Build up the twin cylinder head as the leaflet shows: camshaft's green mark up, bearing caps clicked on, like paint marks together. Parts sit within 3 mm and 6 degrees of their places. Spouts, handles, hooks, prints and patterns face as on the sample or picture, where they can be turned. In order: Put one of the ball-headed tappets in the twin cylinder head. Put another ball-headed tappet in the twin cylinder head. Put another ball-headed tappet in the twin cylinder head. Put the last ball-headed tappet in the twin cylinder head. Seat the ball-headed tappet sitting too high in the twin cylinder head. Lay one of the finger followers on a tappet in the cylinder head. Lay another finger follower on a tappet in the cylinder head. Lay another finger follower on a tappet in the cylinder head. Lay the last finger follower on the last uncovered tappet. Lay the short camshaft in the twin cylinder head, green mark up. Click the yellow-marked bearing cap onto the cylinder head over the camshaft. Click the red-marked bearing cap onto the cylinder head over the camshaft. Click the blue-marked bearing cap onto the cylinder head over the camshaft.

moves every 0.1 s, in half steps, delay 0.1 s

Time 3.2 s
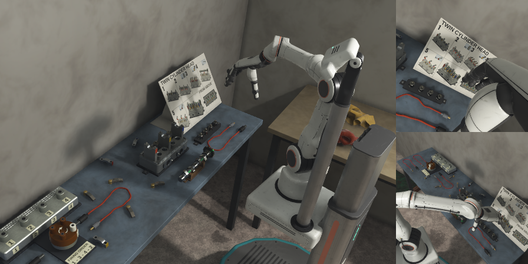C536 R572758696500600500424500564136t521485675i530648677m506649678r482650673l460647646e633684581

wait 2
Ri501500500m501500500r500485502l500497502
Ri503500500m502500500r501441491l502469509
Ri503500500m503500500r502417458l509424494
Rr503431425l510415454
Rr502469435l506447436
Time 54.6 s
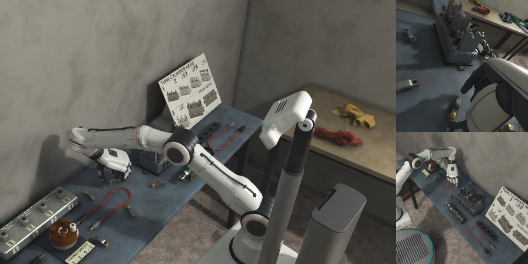C536 R438819599494599512595501532046t522520677i521613678m509562605r486557594l470556585e504726539

R503510499
R503506499
hold
hold
Rt500507500i500495501
R503504499i500495500
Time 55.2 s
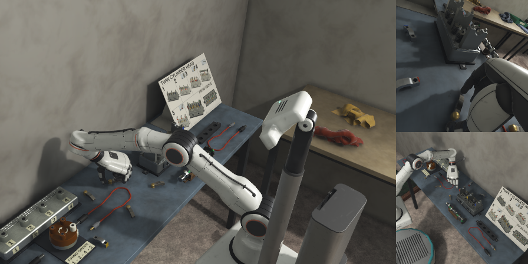C536 R438821599495599513595501532046t522520677i521613678m509562605r486557594l470556585e503728540

hold
Rt500505500i500495500
Ri500495500
Rt500505500
Rt500505500i500494500
Rt500501500i500499500
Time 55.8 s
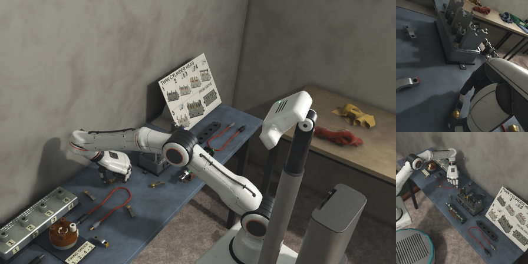C536 R438821599495599513595501532036t522528677i521609678m509562605r486557594l470556585e503727540

Rt500504499i501496499m500500499r500500499
Rt500507499i501492499m500500496r500500496l500500497
Rt500510498i501489499m500499495l501500496
Rm500500495r500500496
Rt500510498m500500495r500500496l501501496
Ri501490499m500500496r500500496
Rm500500496r500501496l500501497
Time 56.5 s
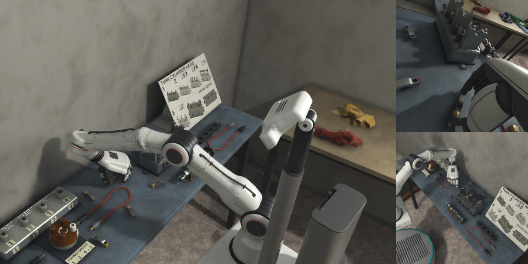C536 R438821599495599513595501532034t522529676i522608678m509562599r486557589l470556580e503728540

Rm500500496r500501496l500501497
Rm500500496r500501496l500501497
R503500499499498502500m500500496r500501496l500501497
R504482501499486502500
R507458505499474502500t501509499m500501497r499502498l500501498
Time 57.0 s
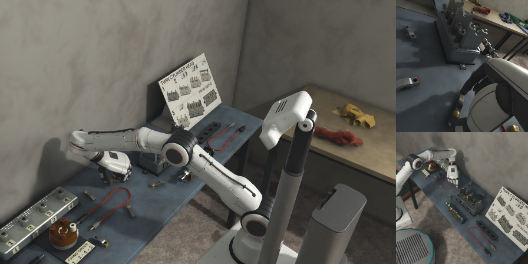C536 R438821599495599513595501532034t521529676i522608678m509562592r486558582l469558575e503727539

R516438510499460502500
R526434516500448500500i501489499m500502498r499502498
R533436522500444500500
R535440527500444500500
R540444531502442501500
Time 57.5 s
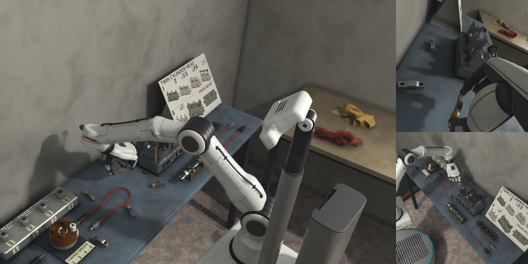C536 R442808602490599509575502567035t522529677i522607678m509564589r486560580l469559573e517708534

R542446532502444501500
R544448532500444500500
R543450534500444500500
R545452535502444501500
R545452535501444503500
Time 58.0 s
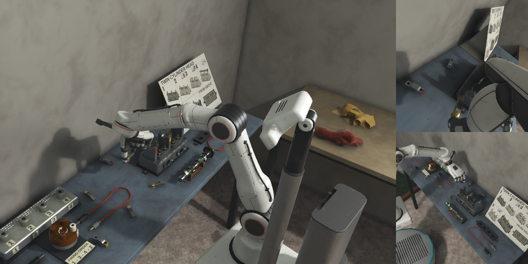C536 R453794611487599502529502596035t522529677i522607678m509564589r486560580l469559573e540692530

R545456535499446502500
R545460535499448502500
R543466534502452501500
R536472530501460503500
R533476526501464503500
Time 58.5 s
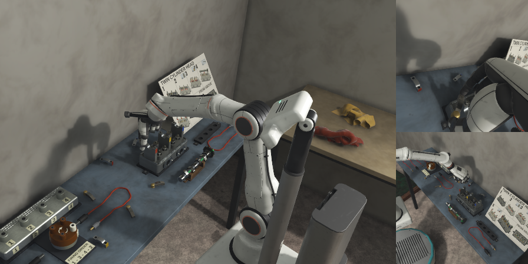C536 R464784619488599496479502598035t522529677i522607678m509564589r486560580l469559573e557686526

R533484526499466502500
R533492526500468500500
R533496526500468500500
R530504523499466502500
R525520519499464502500
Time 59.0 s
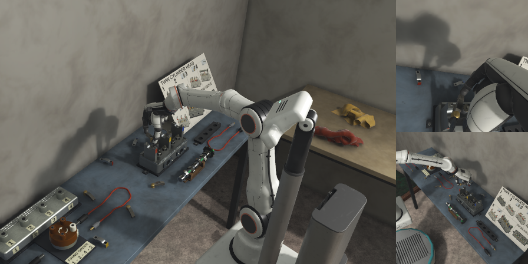C536 R472781626490599492448501586035t522529677i522607678m509564589r486560580l469559573e561686528

R520534516499462502500
R517542512499460502500
R512548508501456503500
R505544504501462503500
R502524501499478502500
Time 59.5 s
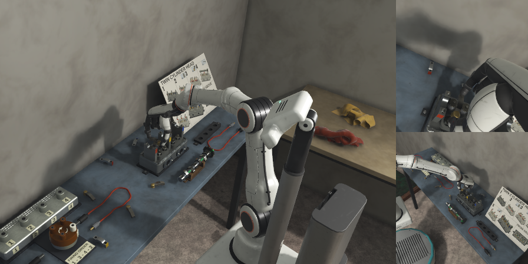C536 R477790630493599489421501561035t522529677i522607678m509564589r486560580l469559573e559689538

hold
hold
hold
hold
hold
R501500496
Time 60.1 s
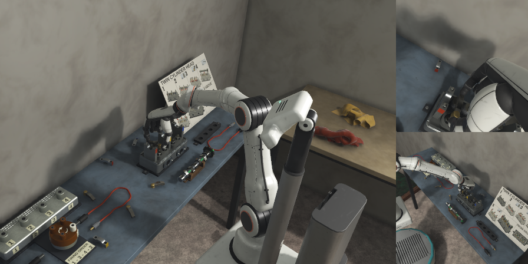C536 R477793631493599488415501553035t522529677i522607678m509564589r486560580l469559573e558690542

hold
hold
Rt502510498i500490498r500501499
hold
R503498499
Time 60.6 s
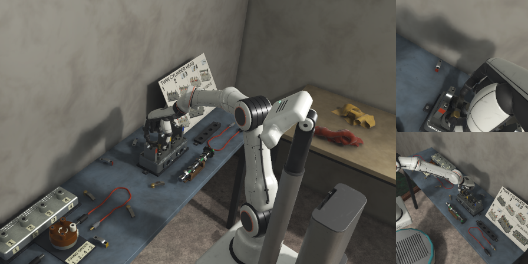C536 R477793630493599488415501553035t522529676i521607678m509564589r486560580l469559573e558690542

R501506498503502499500
R501514496504506499500
R501516496
R501514498
Rt499510499
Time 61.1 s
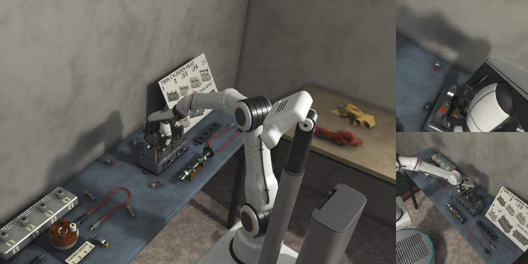C536 R477796630493599490417500555035t523529676i521607678m509564589r486561579l469559573e558690541

R501502498
R503498499
hold
hold
hold
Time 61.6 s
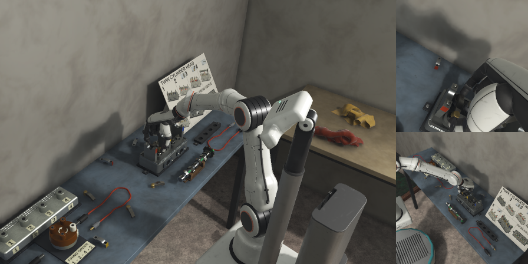C536 R477798630493599490417500555035t522529677i521607678m509564589r486561579l469559573e558690542

hold
R503496499
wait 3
R500500500t500505499i501494499
Rt500501500i500499500
R503500499t500499500i500501500
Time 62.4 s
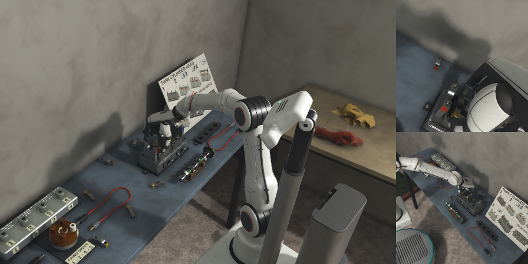C536 R477798631493599490417500555036t522528677i521607678m509564589r486561579l469559573e558690542

R503494499500502500500t500499500i500502500
R503468499500508500500t500498500i500502500
R503444497500514500500t500499500i500499500
R506442489503526499500t500493500i500505500m500499505r500499502l501498503
R509456482501536498500i500504500m500498510r500499505l501497504
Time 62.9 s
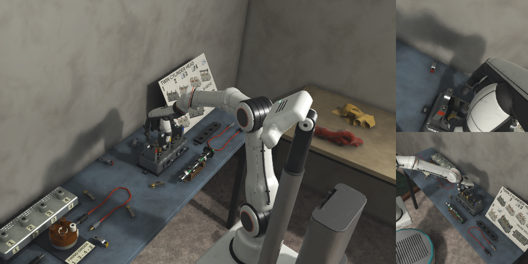C536 R478790630492599491422500562039t522526677i521609678m509564589r486561579l469559573e559689538

R510466478500540500500m500498512r500496507l501497508
R514474473500540500500m500499510r500498508l500499505
R514484467499536497500i501500500m500500506r500500506
R515490463499536497500m500500504r500500506l501500502
R515496463501536498500r500500503l501500502
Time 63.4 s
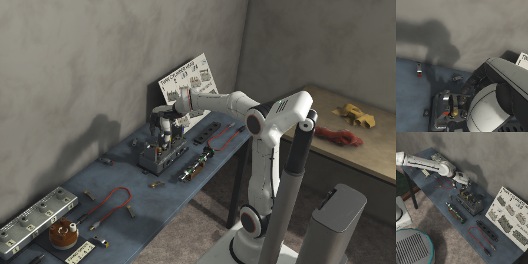C536 R480783623489599493449500586046t522520677i521613678m509561604r486558590l469556580e565684525

R515502463501536498500r500500503l501500502
R513506462499536497500r500500502l500500503
R513510462499538497500
R514514460499542497500
R513518456499544497500
